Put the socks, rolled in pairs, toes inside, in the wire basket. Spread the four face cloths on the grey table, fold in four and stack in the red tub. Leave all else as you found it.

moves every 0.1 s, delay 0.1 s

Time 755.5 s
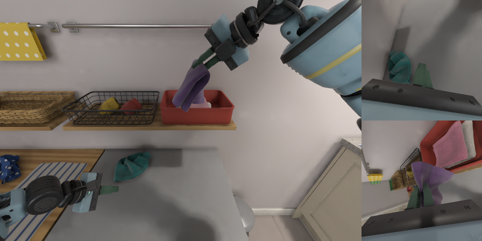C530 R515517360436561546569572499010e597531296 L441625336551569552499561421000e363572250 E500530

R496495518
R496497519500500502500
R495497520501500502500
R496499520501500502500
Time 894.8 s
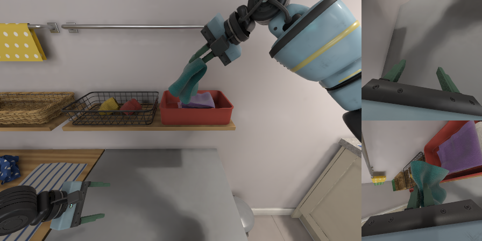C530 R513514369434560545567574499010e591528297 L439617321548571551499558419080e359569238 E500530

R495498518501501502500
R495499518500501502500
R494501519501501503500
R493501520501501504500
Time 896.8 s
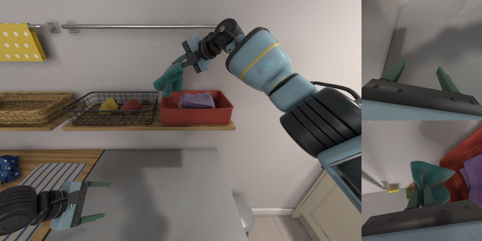C530 R499520396427542553550587500010e565530302 L439617321548571551499558419080e359569238 E500530

hold
hold
R500502501
R501504502
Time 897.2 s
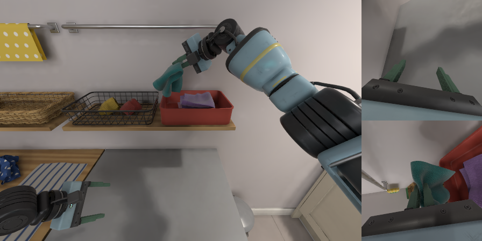C530 R500520396427542553550587500010e566530302 L439617321548571551500558419080e359569238 E500530

R501507503501501500500
R501508504501502500500
R502509504501502500500
R502508504
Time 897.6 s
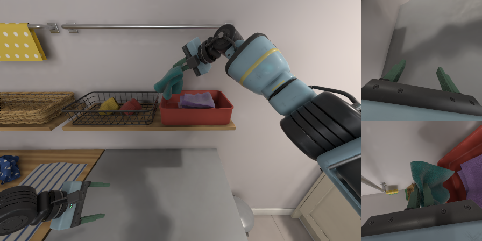C530 R500523397428542555550586499010e567532303 L439617321548571551500558419080e359569238 E500530

R502507503501501500500
R502506502501502499500
R504504500
R506502499500500498500
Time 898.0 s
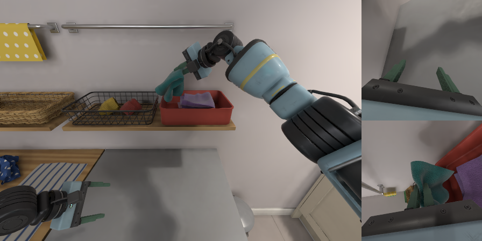C530 R501526398430543557552586499010e568535303 L439617321548571551500558419080e359569238 E500530

R508501498500499497500
R509500496500499497500
R510501495499499498500
R511501495499499498500
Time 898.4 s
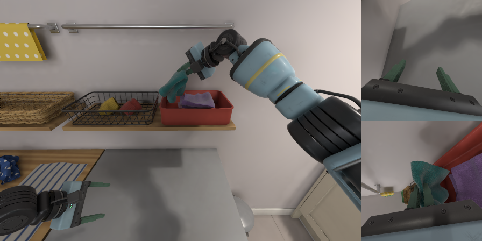C530 R505526397431546557555583500010e571535303 L439617321548571551500558419080e359569238 E500530

R512502495499499497500
R512501496500499496500
R511501496500499496500
R510502496499499496500
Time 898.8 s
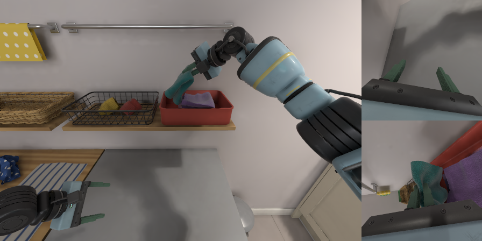C530 R510527395433549555559581500010e576535302 L439617321548571551500558419080e359569238 E500530

R511504497499499495500
R511505497499499494500
R511506497499499494500
R511507497499499494500
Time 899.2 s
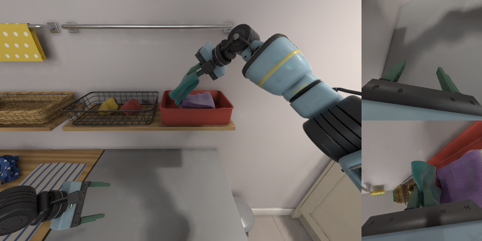C530 R515529393436555554565576499010e579534302 L439617321548571551500558419080e359569238 E500530

R511507497499499494500
R509505498499499495500
R506504499499500496500
R504503499500500497500
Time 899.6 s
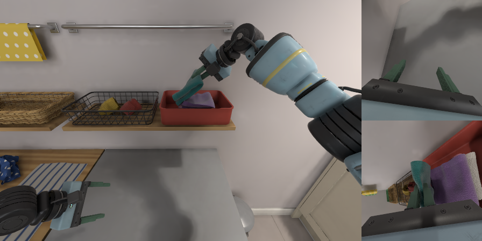C530 R519532392440561552571571499010e580533301 L439617321548571551499558419080e359569238 E500530

hold
hold
hold
R501501500500500499500
R503503500500500497500
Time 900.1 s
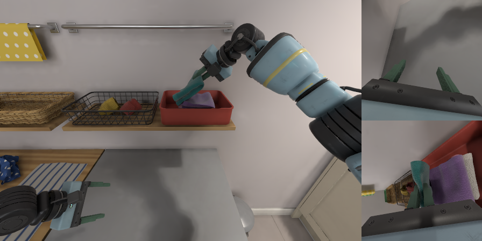C530 R520532392441562552572570499010e581533301 L439617321548571551499558419080e359569238 E500530

R506505500499499496500
R507506499499499495500
R508507499499499493500
R509508499499499493500
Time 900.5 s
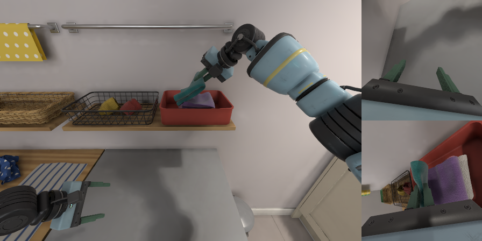C530 R522534392444565551575566499010e581533301 L439617321548571551499558419080e359569238 E500530

R508508499499500494500
R507509499499500494500
R506507500500499494500
R505507500500499495500
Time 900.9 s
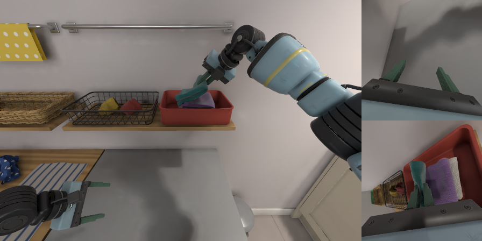C530 R525538391450571549581558499010e581532301 L439617321548571551499558419080e359569238 E500530

R505507500499500495500
R505507501499500495500
R504506501499499496500
R504507501499499496500
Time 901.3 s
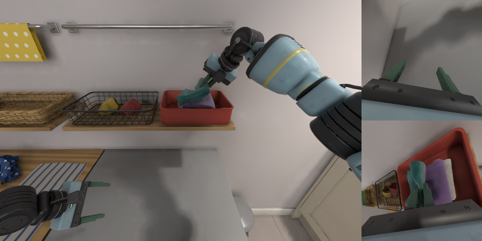C530 R527541392455575548585552499010e581532301 L439617321548571551500558419080e359569238 E500530

R504507500500500496500
R504507500500500496500
R504508501499500496500
R504509502499499495500
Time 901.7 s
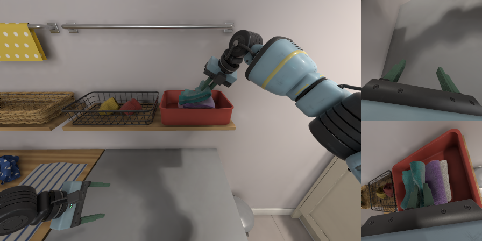C530 R529544392458578547588548499010e580532301 L439617321548571551499558419080e359569238 E500530

R504510502499499495500
R505510502499500496500
R504508501499500497500
R503505501500500498500
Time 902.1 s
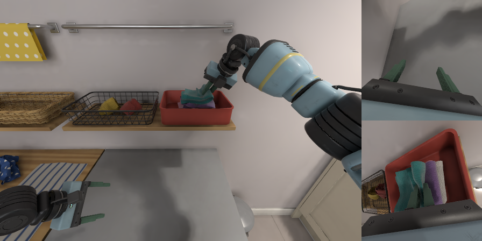C530 R531548393463581546591542499010e579533302 L439617321548571551500558419080e359569238 E500530

hold
R501501500
hold
hold
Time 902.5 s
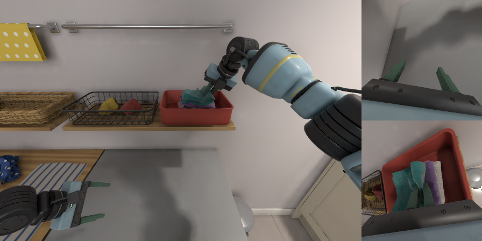C530 R532549393464581546591541499010e579533302 L439617321548571551500558419080e359569238 E500530

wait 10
R500500500500500500510
hold
R501500501
hold
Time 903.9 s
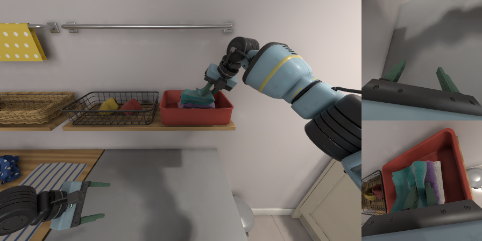C530 R532549393464581546591541499020e579533302 L439617321548571551499558419080e359569238 E500530

R500500500500500499510
hold
R501499500500500500510
R502498500
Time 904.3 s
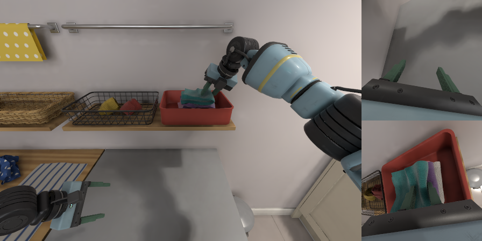C530 R532549393464582546592540499030e579533302 L439617321548571551500558419080e359569238 E500530

R503498500
R504497500
R505496500
R506495500
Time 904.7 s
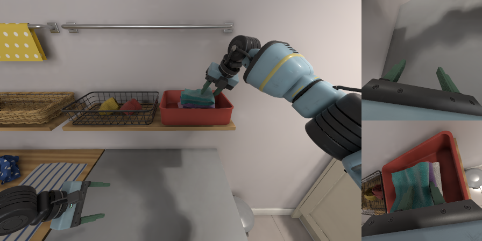C530 R533548393464581546591541499040e579532302 L439617321548571551500558419080e359569238 E500530

R507494500
R507492500
R507491500
R506491500
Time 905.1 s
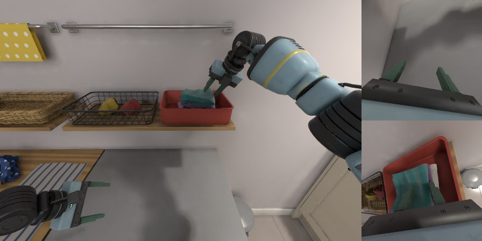C530 R536546393464581546591541499040e580531301 L439617321548571551499558419080e359569238 E500530

R506490500
R506487499
R505485498
R503484497
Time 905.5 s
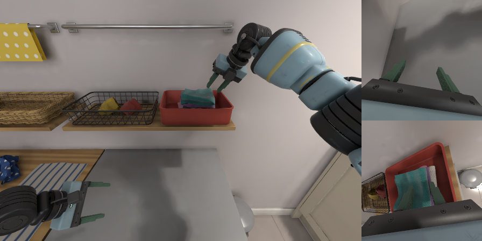C530 R539541393464581546591541500040e579528300 L439617321548571551500558419080e359569238 E500530

R501483497
R498480495
R497479494
R498482495
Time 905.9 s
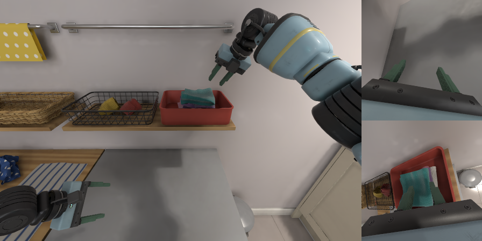C530 R539533391464581546591541500040e576523299 L439617321548571551499558419080e359569238 E500530

R498487496
R499493498
hold
hold
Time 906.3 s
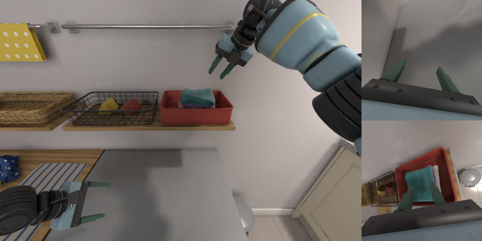C530 R538527389464581546591541500040e573519298 L439617321548571551500558419080e359569238 E500530

hold
R500499496500500500505
R500498490500500501510
R501497482
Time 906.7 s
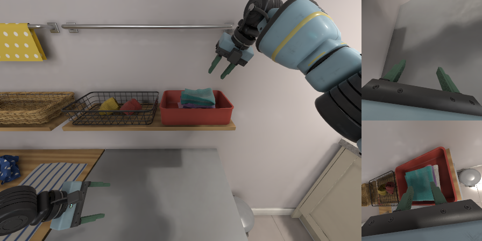C530 R538526388464581546591541500049e575519298 L439617321548571551500558419080e359569238 E500530

R502496475500500502504
R501495469500500503500
R501495466499500503505
R500496467499500503500
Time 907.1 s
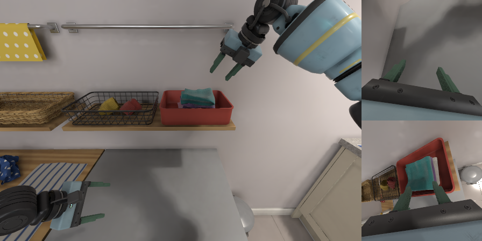C530 R539525376462580546590544499059e590523296 L439617321548571551500558419080e359569238 E500530

R500498468499500503504
R500501470499500503500
R499503472500500503505
R499508471500499504500
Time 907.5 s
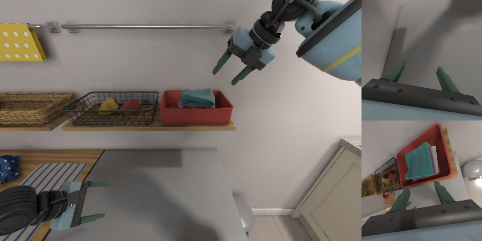C530 R539524362459579546588547499068e602526292 L439617321548571551500558419080e359569238 E500530

R499513470499499505504
R499517470499500505500
R498518471500500504504
R498517474500499504500
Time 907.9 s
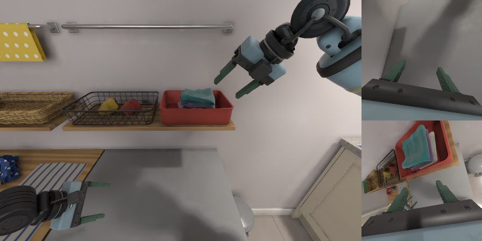C530 R538531349453576546585553499076e613532287 L439617321548571551499558419080e359569238 E500530

R499516477499499503504
R499513484499500502500
R499508490500500502500
R499504495
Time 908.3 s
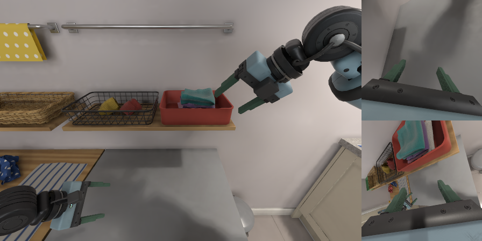C530 R537537341450574546582557499080e620537283 L439617321548571551499558419080e359569238 E500530

hold
hold
hold
hold
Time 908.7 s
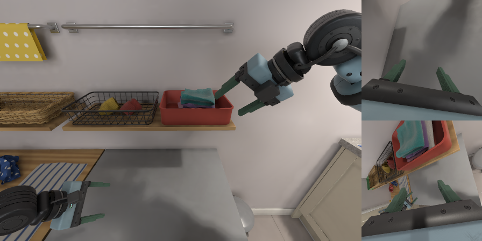C530 R537537340449573546582557499080e621538282 L439617321548571551499558419080e359569238 E500530

hold
hold
hold
hold
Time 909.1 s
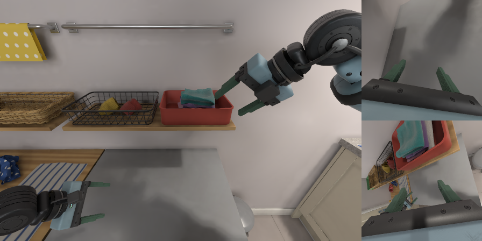C530 R537537340450573546582557499080e621538282 L439617321548571551499558419080e359569238 E500530

done
